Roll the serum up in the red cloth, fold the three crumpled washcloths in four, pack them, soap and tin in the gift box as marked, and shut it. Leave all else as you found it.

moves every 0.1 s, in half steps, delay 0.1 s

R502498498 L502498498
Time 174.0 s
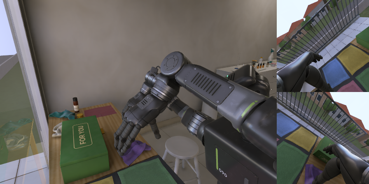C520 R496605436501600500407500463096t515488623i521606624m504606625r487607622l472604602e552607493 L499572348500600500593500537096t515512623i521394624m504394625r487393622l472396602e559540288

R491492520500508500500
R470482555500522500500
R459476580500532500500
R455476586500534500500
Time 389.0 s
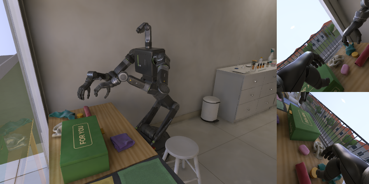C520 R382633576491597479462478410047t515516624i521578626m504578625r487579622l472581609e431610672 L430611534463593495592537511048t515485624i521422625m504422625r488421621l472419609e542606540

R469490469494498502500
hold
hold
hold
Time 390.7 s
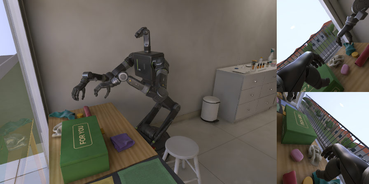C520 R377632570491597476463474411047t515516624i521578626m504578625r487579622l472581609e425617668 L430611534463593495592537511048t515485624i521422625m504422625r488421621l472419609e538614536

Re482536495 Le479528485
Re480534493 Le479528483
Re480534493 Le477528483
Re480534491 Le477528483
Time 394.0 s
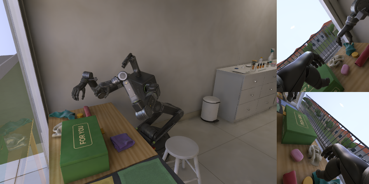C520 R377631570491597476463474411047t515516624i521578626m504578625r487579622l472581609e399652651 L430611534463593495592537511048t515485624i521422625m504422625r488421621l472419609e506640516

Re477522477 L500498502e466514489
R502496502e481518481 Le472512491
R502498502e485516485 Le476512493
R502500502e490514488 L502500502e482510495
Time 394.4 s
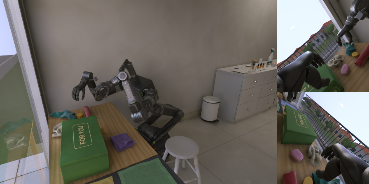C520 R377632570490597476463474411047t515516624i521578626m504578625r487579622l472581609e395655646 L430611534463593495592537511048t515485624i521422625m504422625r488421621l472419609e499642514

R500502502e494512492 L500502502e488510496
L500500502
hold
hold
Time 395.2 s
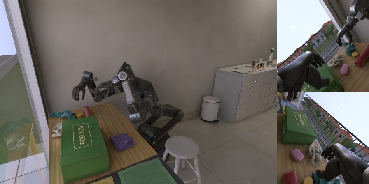C520 R377632570490597476463474411047t515516624i521578626m504578625r487579622l472581609e394656645 L430611534463593495592537511048t515485624i521422625m504422625r488421621l472419609e498643514

R465538467508490498500e489486518
R454548460510488498500e487476519
R452550458508488498500e494478504
R452548458508486498500
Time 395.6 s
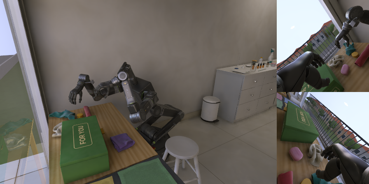C520 R369640563493598482469480407047t515516624i521578626m504578625r487579622l472581609e392652648 L430611534463593495592537511048t515485624i521422625m504422625r488421621l472419609e498643514

R454548456510486498500m500499500
R454548456510486498500
R456548458508488498500
R467546467508492498500
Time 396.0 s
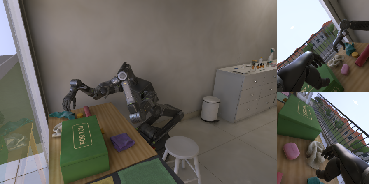C520 R359651554498599488478488403047t515516624i521578626m504578625r487579622l472581609e395645640 L430611534463593495592537511048t515485624i521422625m504422625r488421621l472419609e498643514

R481542477506498500500
R487538482506500500500
R489538484506500500500
R494524490
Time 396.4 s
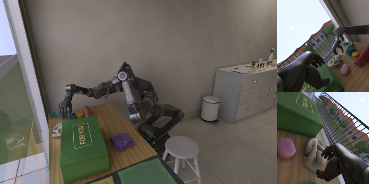C520 R355659549499600493480493402047t515516624i521578626m504578625r487579622l472581609e398642635 L430611534463593495592537511048t515485624i521422625m504422625r488421621l472419609e498643514

R500508498
hold
hold
hold
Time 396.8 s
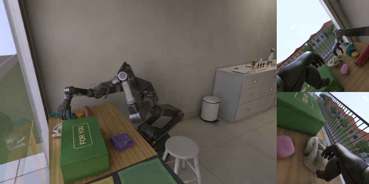C520 R354662547499600495481494402047t515516624i521578626m504578625r487579622l472581609e399641633 L430611534463593495592537511048t515485624i521422625m504422625r488421621l472419609e498643514

hold
hold
R502498506
hold
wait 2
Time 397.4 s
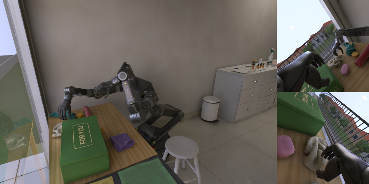C520 R354662548499600494480494402047t515516624i521578626m504578625r487579622l472581609e399642634 L430611534463593495592537511048t515485624i521422625m504422625r488421621l472419609e498643514

R502506502
R502516502
R502522502
R500522504
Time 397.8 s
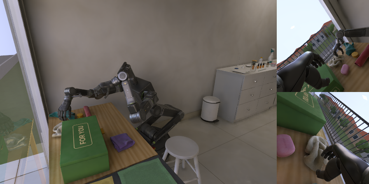C520 R354666547499600495481494402047t515516624i521578626m504578625r487579622l472581609e399644634 L430611534463593495592537511048t515485624i521422625m504422625r488421621l472419609e498643514

R500522504
R502522504
R502522502
R502522502
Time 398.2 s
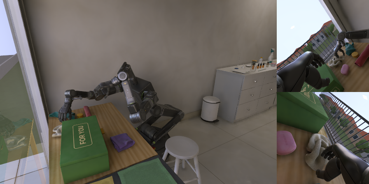C520 R354671547499600494481494402047t515516624i521578626m504577625r487579622l472581609e399648635 L430611534463593495592537511048t515485624i521422625m504422625r488421621l472419609e498643514

R502522502
R500520504
R500512504
Rm500501501
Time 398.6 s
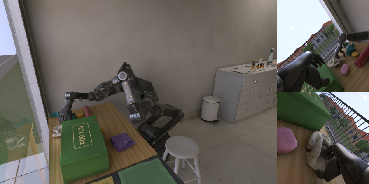C520 R354674547498600494481494402047t515516624i521578626m504577625r487579622l472581609e399650635 L430611534463593495592537511048t515485624i521422625m504422625r488421621l472419609e498643514

hold
Rt500502500i500497500m500499501r500497500l500498500
Rt500505500m500500501r500494500l500494500
Rt501512499i500493499m500498500
Rt501519496i500490498m500495499r500495500l500495500
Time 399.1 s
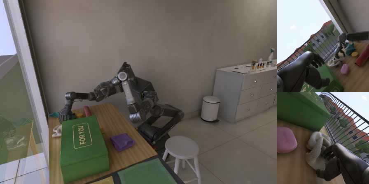C520 R354674547498600493481493402040t515520624i521575625m504576625r487574622l472576609e399650635 L430611534463593495592537511048t515485624i521422625m504422625r488421621l472419609e498643514

Rt501519496i500490498m500494499r500496500l500496500
Ri500492499m500493500r500496500l500496500
Rt500508498i500494499m500493500r500496500l501495500
Rt500503500m500494500r500495500l501495500
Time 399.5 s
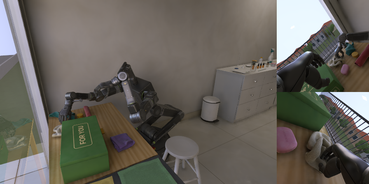C520 R354674547498600494481493402014t516539620i521564624m504571624r487569622l472571609e399650635 L430611534463593495592537511048t515485624i521422625m504422625r488421621l472419609e498643514

Rt500502500i500496500m500494500r500495500l500495500
Rr500496500l500496500
Rt500504499i500496500m500495500r500497500l500497500
Rt501506498i500495499m500495500r500497500l500497500
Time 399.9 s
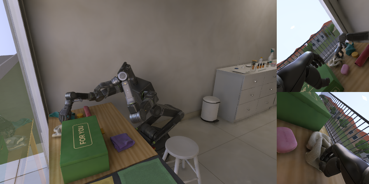C520 R354674547498600494481493402007t516541620i521560623m504567624r487564622l472566609e399650635 L430611534463593495592537511048t515485624i521422625m504422625r488421621l472419609e498643514

Rt501509497i500494498m500494499r500497500
Rt501512496i499492498m500493499r500497500l500497500
Rt501513495i499491497m500494499
Rt501515494i499489497m500495500r500497500l500497500
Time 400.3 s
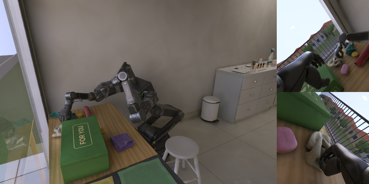C520 R354674547498600494481494402001t516544620i520559624m504560623r487561622l472562609e399650635 L430611534463593495592537511048t515485624i521422625m504422625r488421621l472419609e498643514

Rt502516493i500488496m500495499r500497500l500497500
Ri500487496m500494499r500497500l500497500
Rt502517492i500486495r500497500l500497500
Rm501494499
Rt501518492i499486495r500497500l500498500
Rt501518491i498485494m501494498
Rt501519491r500498500l500498500
Ri499484494m500494498
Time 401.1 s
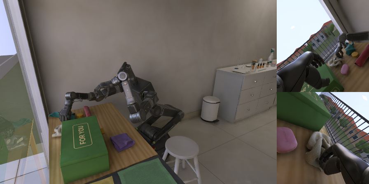C520 R354674547499600494481494402000t516545621i520558625m504557624r487555622l472556609e399650635 L430611534463593495592537511048t515485624i521422625m504422625r488421621l472419609e498643514

hold
Rr500499500
Rt502519491i498483494m500493498l500499500
Rr500499500
Rt502520490r500499500
Ri500482493m501493497r500498500l501498500
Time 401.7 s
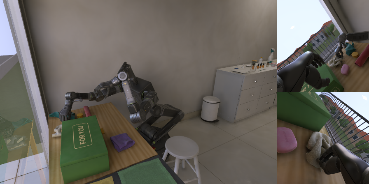C520 R354674547499600494481494402000t516545621i520558625m503556624r487553622l472555609e399650635 L430611534463593495592537511048t515485624i521422625m504422625r488421621l472419609e498643514

R500504506t503521490
R500494506
R502482508
R504472508t501521489m501492497r500499500
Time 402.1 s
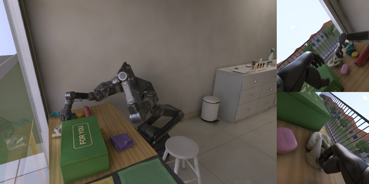C520 R354673547499600495481494402000t517546621i523557626m504556624r487552622l473553609e399649635 L430611534463593495592537511048t515485624i521422625m504422625r488421621l472419609e498643514

R504466506l500499500
R504466506
R504468506
R504468506m500491496
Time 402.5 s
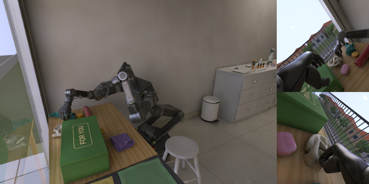C520 R354666548499600494481494402000t517549620i523554625m504557625r487551622l473552609e399646635 L430611534463593495592537511048t515485624i521422625m504422625r488421621l472419609e498643514

R504472506
R504482506
Rr500499500
R500498504t502518491i497485494
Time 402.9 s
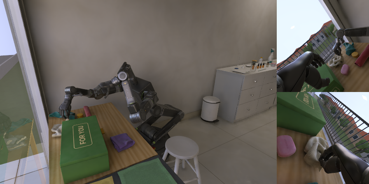C520 R355662548499600494481494402000t516549620i523554625m503556625r487551622l473552609e399644635 L430611534463593495592537511048t515485624i521422625m504422625r488421621l472419609e498643514

hold
hold
R518480507492506502500i496484493m501490496l500499500
R534464511484510505500t502518490r500499500
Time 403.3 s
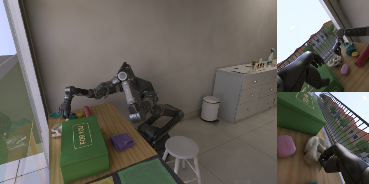C520 R355662548499600494480494402000t516550620i524554625m503557625r487550622l473552609e399644635 L430611534463593495592537511048t515485624i521422625m504422625r488421621l472419609e498643514

R541458514480510505500e482548539
R541458514478512505500t503519490l500499500
R541464514480514505500
R541468514480514505500
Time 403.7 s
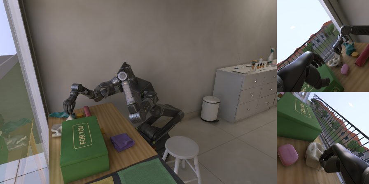C520 R364653550492597478471477407000t516550621i522555626m503556626r487549622l473551609e394656644 L430611534463593495592537511048t515485624i521422625m504422625r488421621l472419609e498643514

R539470514480514507500e493528528
R539472516482516507500m501490495e489518534
R541474516482514507500e493516528
R541474514482514507500e499520516
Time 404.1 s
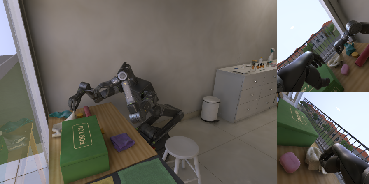C520 R372647553484593466462462415000t516550621i522555626m503556626r487549622l473551609e393661651 L430611534463593495592537511048t515485624i521422625m504422625r488421621l472419609e498643514

R524484509488508502500
R508494504496502500500
hold
hold
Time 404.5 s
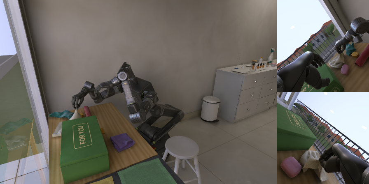C520 R375645554481590462460457419000t516550621i522555626m503556626r487549622l473551609e393663651 L430611534463593495592537511048t515485624i521422625m504422625r488421621l472419609e498643514

hold
hold
hold
R498498500
hold
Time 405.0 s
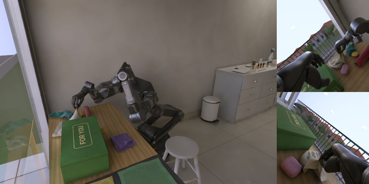C520 R375645553482591462460458419000t516550621i522555626m503556626r487549622l473551609e393663651 L430611534463593495592537511048t515485624i521422625m504422625r488421621l472419609e498643514

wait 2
R502496502
R502492504 L500500502
R502486504e506492498 Le506504502
R502482504e510488498
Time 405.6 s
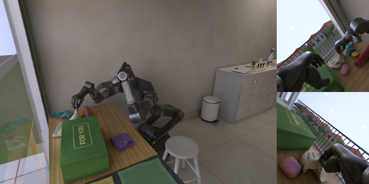C520 R375644554482591462460458419000t516550621i522555626m503556626r487549622l473551609e393662651 L430611534463593495592537511048t515485624i521422625m504422625r488421621l472419609e498643514

R502480502e512484500 Le514500505
R502482502e514482501 L500502502e516502505
R500478502500500502500e514476501 Le518500507
R502472502e514472503 Le520498507
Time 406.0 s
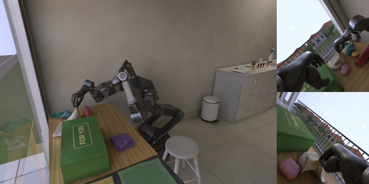C520 R375640554481590462460457419000t516550621i522555626m503556626r487549622l473551609e396657651 L430611534463593495592537511048t515485624i521422625m504422625r488421621l472419609e502642515

R502470502e516468503 Le524496509
R500466504e518464505 Le526494511
R500466504e520460505 Le531492513
R500464502e520456505 Le533490513
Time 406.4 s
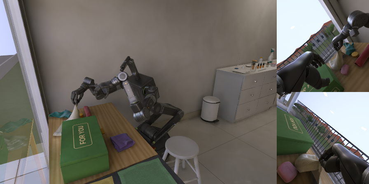C520 R375633554481590462461457419000t516550621i522555626m503556626r487549622l473551609e399649652 L430611534463593495592537510048t515485624i521422625m504422625r488421621l472419609e507640517

R502462502e522454505 Le533488515
R500460502e522452505 L500502502e533488517
R500458502498502500500e522450505 Le535486519
R500456502e522448505 Le535482519
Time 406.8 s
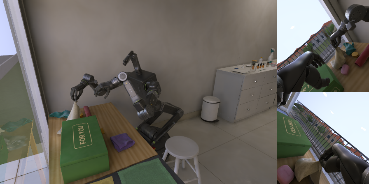C520 R375625554481590462461457419000t516550621i522555626m503556626r487549622l473551609e404638654 L430611534463593495592537510048t515485624i521422625m504422625r488421621l472419609e515637520

R500456502500500500500e522446503 Le533480519
R500454504e522444503 Le533480519
R500454504e522444503 Le531478519
R502452502e520444501 Le529478519
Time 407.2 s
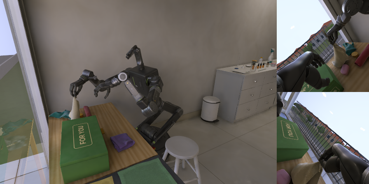C520 R375616554481590462460457419000t516550621i522555626m503556626r487549622l473551609e408626655 L430611534463593495592537511048t515485624i521422625m504422625r488421621l472419609e522632524

R502454502e520444499 Le527478519
R500452502e520444499 Le527476519
R498454502e520446499 Le527474519
R500458502e518446499 L502496502e525474519
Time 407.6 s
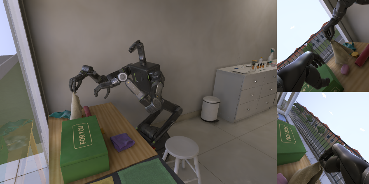C520 R375606554481590462460457419000t516550621i522555626m503556626r487549622l473551609e412614655 L430612534463593495592537510048t515485624i521422625m504422625r488421621l472419609e528627528

R502458502e518448501 Le523474519
R500458502e518448499 L500498504e523474519
R500456504e518448499 L500498504e521472517
R500456504e516448499 Le519472517
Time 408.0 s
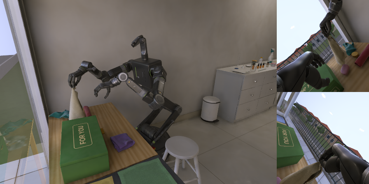C520 R375597553481590462460457419000t516550621i522555626m503556626r487549622l473551609e416603655 L430612534463593495592537511048t515485624i521422625m504422625r488421621l472419609e533621532

R500458502e516448497 Le519472517
R500462502e516450497 Le517472517
R500462502e516452497 Le517472517
R500464504e516454499 Le517472515
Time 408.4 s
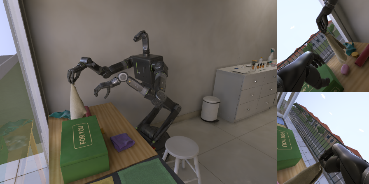C520 R375589553481590462460457419000t516550621i522555626m503556626r487549622l473551609e419593655 L430611534463593495592537511048t515485624i521422625m504422625r488421621l472419609e538615536

R500468504e514456499 L500496502e515472515
R500470504e512460498 L500496502500500500500e511476514
R500472502e510466496 Le508480510
R500476502e508472496 Le506484508
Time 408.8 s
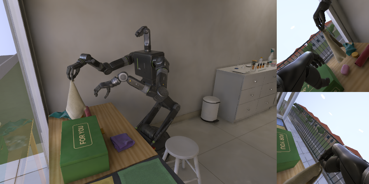C520 R375582553481590462460457419000t516550621i522555626m503556626r487549622l473551609e422584655 L430611534463593496592537511048t515485624i521422625m504422625r488421621l472419609e540610539

R500478502e506474496 L502496504e506486506
R500480504500500498500e506478496 L502494504e504488506
R502482504e506482496 Le502490504
R502486504e504488496
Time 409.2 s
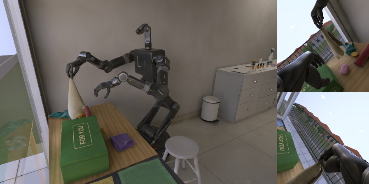C520 R375579553482591462460457419000t516550621i522555626m503556626r487549622l473551609e423580654 L430611534463593496592537511048t515485624i521422625m504422625r488421621l472419609e542607540

R500490504e504492496
hold
hold
hold
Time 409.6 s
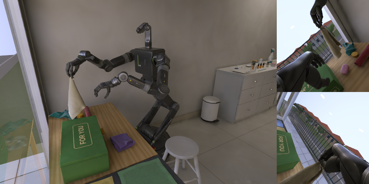C520 R375578553482591462460458419000t516550621i522555626m503556626r487549622l473551609e424579654 L430611534463593496592537511048t515485624i521422625m504422625r488421621l472419609e542607540

hold
hold
hold
hold
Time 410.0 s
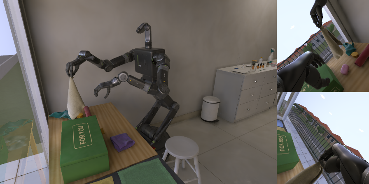C520 R375578553482591462460458419000t516550621i522555626m503556626r487549622l473551609e424579654 L430611534463593496592537511048t515485624i521422625m504422625r488421621l472419609e542607540

hold
hold
hold
hold
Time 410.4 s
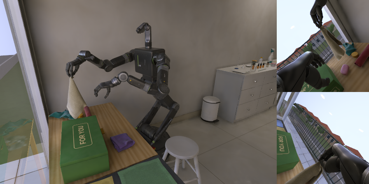C520 R375578553482591462460458419000t516550621i522555626m503556626r487549622l473551609e424579654 L430611534463593496592537511048t515485624i521422625m504422625r488421621l472419609e542607540

hold
hold
hold
hold
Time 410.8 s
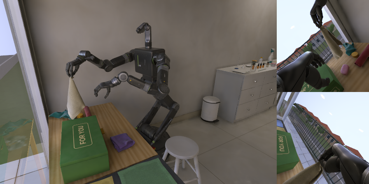C520 R375577553481591462460458419000t516550621i522555626m503556626r487549622l473551609e424579654 L430611534463593496592537511048t515485624i521422625m504422625r488421621l472419609e542607540

hold
hold
hold
hold
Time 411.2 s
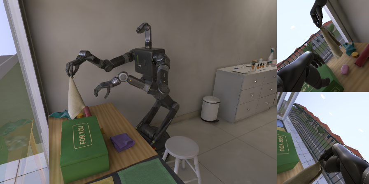C520 R375577553481591462460458419000t516550621i522555626m503556626r487549622l473551609e424579654 L430611534463593496592537511048t515485624i521422625m504422625r488421621l472419609e542607540

hold
hold
hold
hold
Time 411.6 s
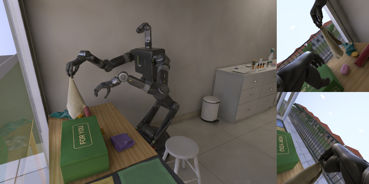C520 R375577553481591462460458419000t516550621i522555626m503556626r487549622l473551609e424579654 L430611534463593496592537511048t515485624i521422625m504422625r488421621l472419609e542607540

hold
hold
hold
hold
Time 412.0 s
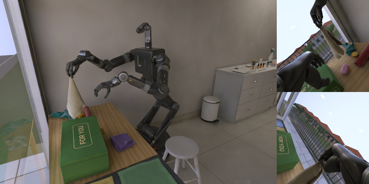C520 R375577553481591462460458419000t516550621i522555626m503556626r487549622l473551609e424579654 L430611534463593496592537511048t515485624i521422625m504422625r488421621l472419609e542607540

hold
hold
hold
hold
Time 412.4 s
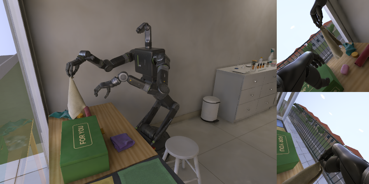C520 R375577553481591462460458419000t516550621i522555626m503556626r487549622l473551609e424579654 L430611534463593496592537511048t515485624i521422625m504422625r488421621l472419609e542607540

hold
hold
hold
hold
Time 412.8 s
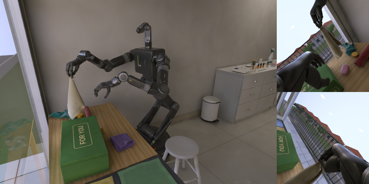C520 R375577553481591462460458419000t516550621i522555626m503556626r487549622l473551609e424579654 L430611534463593496592537511048t515485624i521422625m504422625r488421621l472419609e542607540

hold
hold
hold
hold
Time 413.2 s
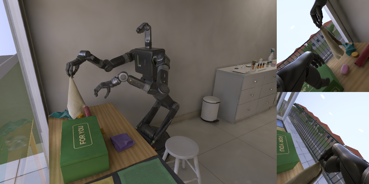C520 R375577553481591462460458419000t516550621i522555626m503556626r487549622l473551609e424579654 L430611534463593496592537511048t515485624i521422625m504422625r488421621l472419609e542607540

hold
hold
hold
hold
